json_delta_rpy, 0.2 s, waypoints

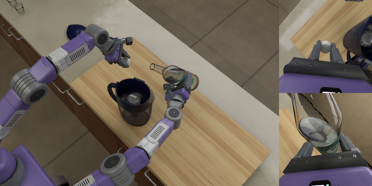R 827 -94 1160, 81 54 -22, 53 -53 66, 79. L 689 108 1224, 39 -21 -90, -76 -62 -19, 32. Camera 233 -495 2277, 32 37 -87, 73 -68 -2

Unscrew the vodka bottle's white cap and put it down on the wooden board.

{"right": {"position": {"x": -2.7, "y": -5.7, "z": 16.8}, "rotation": {"roll": -2.3, "pitch": -2.8, "yaw": 0.6}, "grip": 0.73}, "left": {"position": {"x": -5.1, "y": 36.4, "z": -37.6}, "rotation": {"roll": 2.5, "pitch": 4.8, "yaw": 0.1}, "grip": 0.00}}
